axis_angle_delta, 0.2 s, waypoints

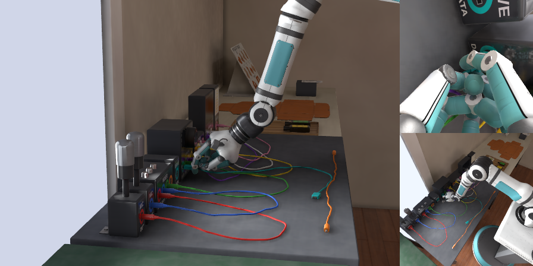R 739 32 31, 73 0 -69, 23 -94 25, 15, tips 0 16 123, 8 -11 144, 4 11 148, 17 -11 101, 23 8 78. Base. Camera 407 1729 519, 18 -96 -21, -98 -19 0

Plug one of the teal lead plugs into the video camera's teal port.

position: 0.8 -0.1 0.2; rotation: 0.20 -0.64 -0.74 0.5; gripper: 2.2; thumb: 0.0 1.2 -2.2; index: 0.5 1.6 0.3; middle: 0.3 -0.8 -0.3; ring: -0.4 -0.5 -0.8; little: -0.2 -0.1 1.5
base: 0.0 0.0 0.0
